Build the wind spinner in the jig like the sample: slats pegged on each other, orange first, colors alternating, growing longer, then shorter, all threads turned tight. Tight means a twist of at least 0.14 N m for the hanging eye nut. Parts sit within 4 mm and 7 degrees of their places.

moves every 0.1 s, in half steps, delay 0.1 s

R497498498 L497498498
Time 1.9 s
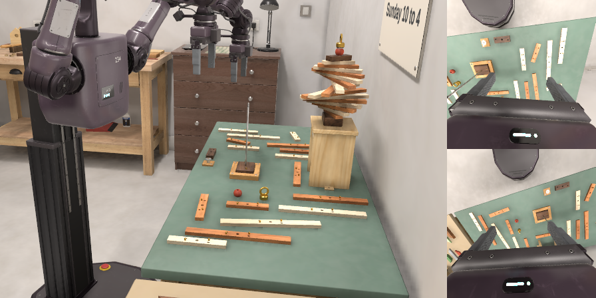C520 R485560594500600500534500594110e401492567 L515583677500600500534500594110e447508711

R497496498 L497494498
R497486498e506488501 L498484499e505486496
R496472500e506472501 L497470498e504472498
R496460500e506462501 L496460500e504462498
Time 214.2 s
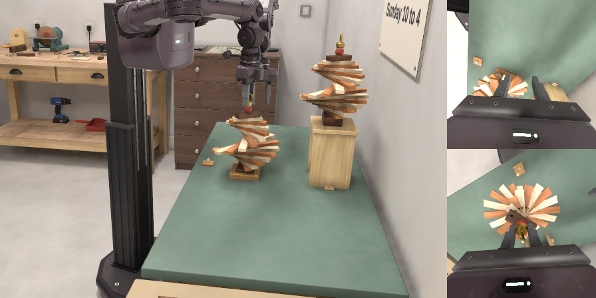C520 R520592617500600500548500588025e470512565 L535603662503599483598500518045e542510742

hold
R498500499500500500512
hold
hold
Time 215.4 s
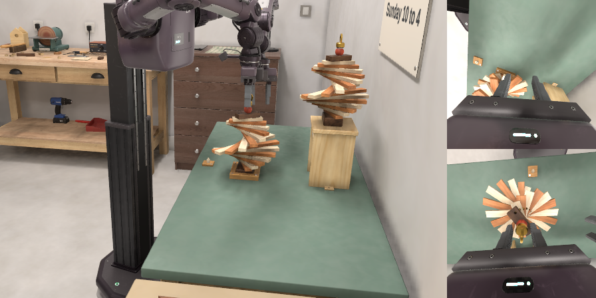C520 R520592617500600499502501600037e470502568 L535603662503599483598500518045e542511742

R498500499500392500500e499480509
R498500499501392498500
R497498501500392500500
R497498501500392500500
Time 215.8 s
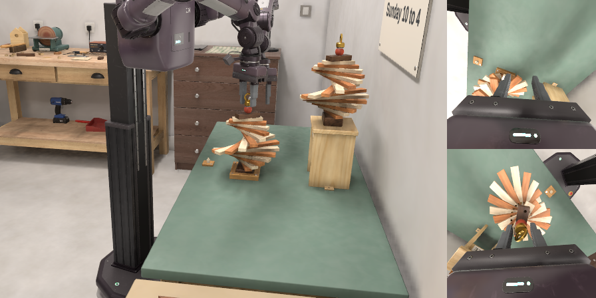C520 R520592617500600500421500561037e469496570 L535603662503599483598500518045e542511742

R497498501500392500500
R497500501500392500500
R497498501500392500500e502480513
R497498501501392498500
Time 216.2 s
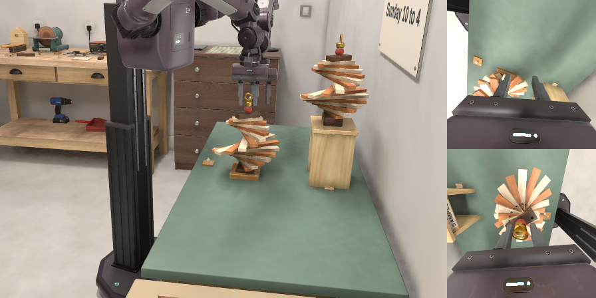C520 R520592617499600500401499483037e469492572 L535603662503599483598500518045e542510742

R497498501501392498500
R497500501500392500500e501478519
R497500501500392500500
R497498501500406500500
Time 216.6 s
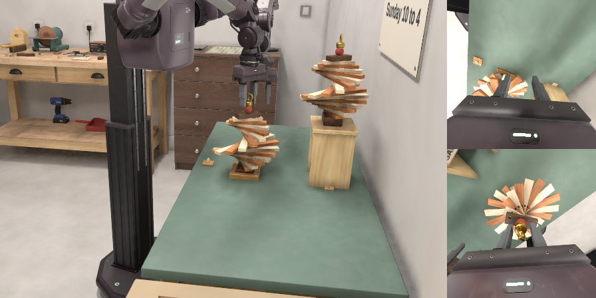C520 R520592617499600500437500422037e468489574 L535603662503599483598500518045e542511742

R497498501500448500500
R498498499500484500500
hold
R497498501501502498483
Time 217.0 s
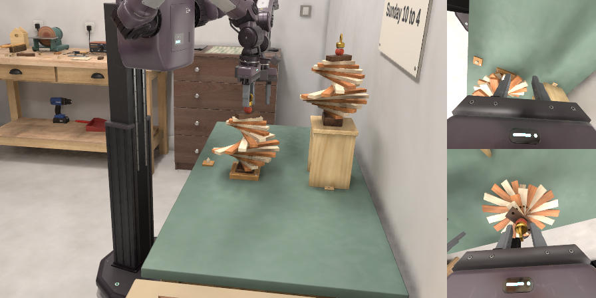C520 R520592617499600500467500406037e468487576 L535603662503599483598500518045e542511742

hold
R497500501500500500500
hold
hold
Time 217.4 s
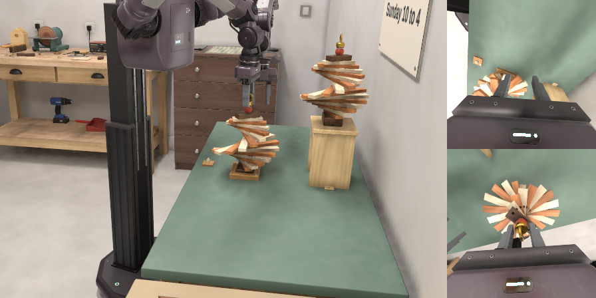C520 R520592617500600500466500406025e468487576 L535603662503599483598500518045e542511742

hold
R498498499500512500500
R498498499500548500492e505508496
R497498501500582500500
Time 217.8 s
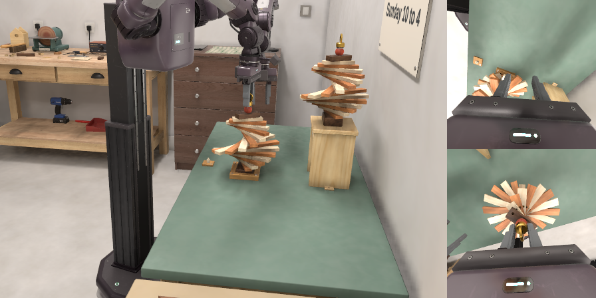C520 R520592617499600500458500409025e468487576 L535603662503599483598500518045e542511742

R496498500498594499500
R497498498498596499500e505518491
R496498500500596500500
R497500501500596500500
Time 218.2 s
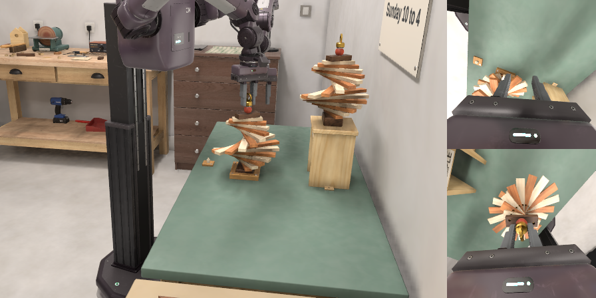C520 R520592617500600500406500467025e468492572 L535603662503599483598500518045e542510742

R497500501500596500500e507520492
R496500500499584502500
R497500498499548502504
R497500498500516500500
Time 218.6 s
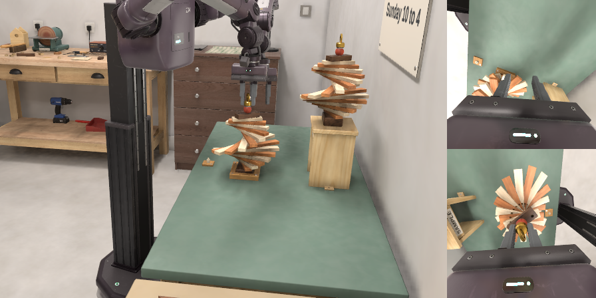C520 R520592617500600500402500522025e469495571 L535603662503599483598500518045e542510742

hold
R497498501500502500500
hold
hold
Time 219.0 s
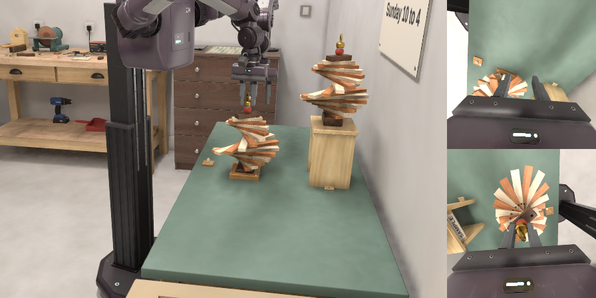C520 R520592617500600500403500524025e469495571 L535603662503599483598500518045e542510742

hold
R496498500500500500517
hold
hold
hold
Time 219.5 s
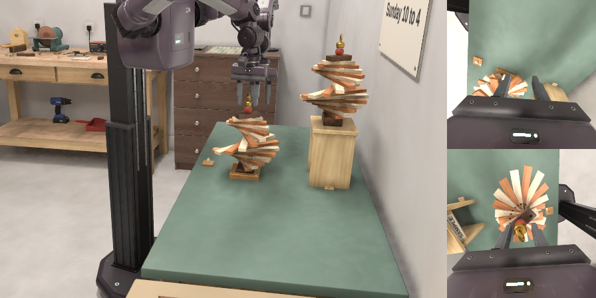C520 R520592617500600500403500524042e469495571 L534603662503599483598500518045e542510742

R499494502
R498478499
R497462494500496500500
R492454482500488500500
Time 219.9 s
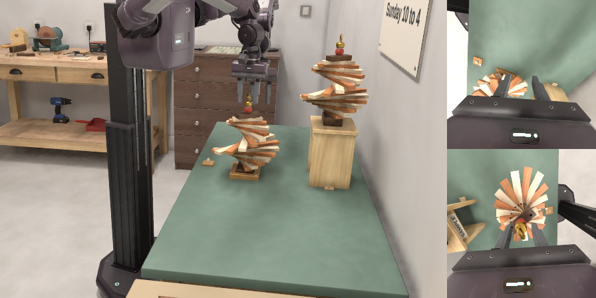C520 R520588616500600500403500523042e467493570 L535603662503599483598500518045e542510742

R492458463501480498503
R497474438501474498500e462486485
R502492420500468500500
R507506412500466500500
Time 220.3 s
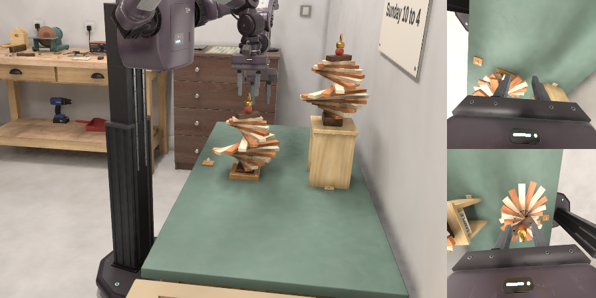C520 R520582604500600500400500503042e459490567 L534603662503599483598500518045e542511742

R508518410500466500500
R506528413498468499500
R507538416498468499500
R507548421498468499500e505534484
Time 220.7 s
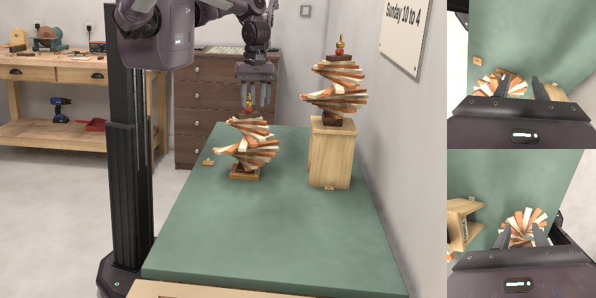C520 R522588584500600500402500479045e455493563 L535603662503599483598500518045e542511742

R505554427500470500500e508548479
R504554438500476500500e508548482
R504546449498480499500e510544487
R503536463498484499500e508536491
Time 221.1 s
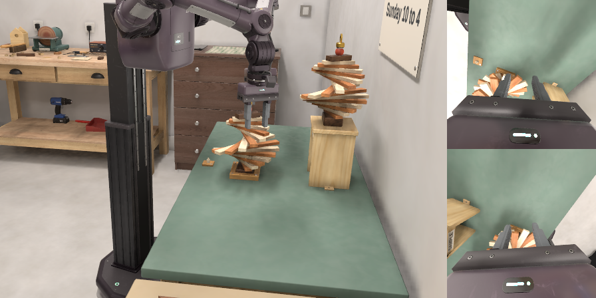C520 R524600570500600501408500460045e455503558 L535603661503599484598500518045e542511742

R500524477498490499500e509524496
R499510490
hold
hold
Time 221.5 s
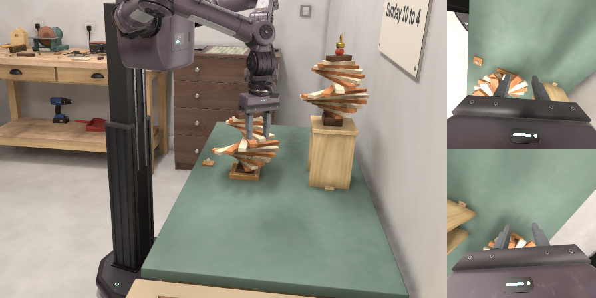C520 R525604566500600500410500456045e455506557 L534603662503599483598500518045e542510742

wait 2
R498498503500498500500
hold
R498498503500500500500
hold
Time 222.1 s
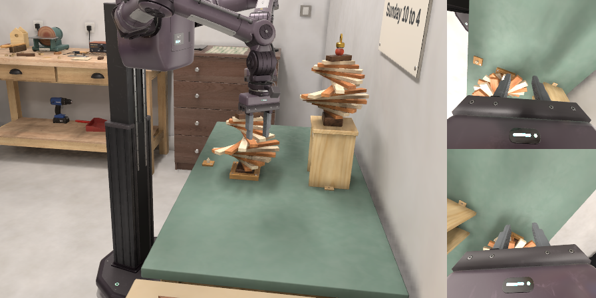C520 R525603566500600500411500455045e456506557 L535603662503599484598500518045e542511742

hold
hold
hold
hold
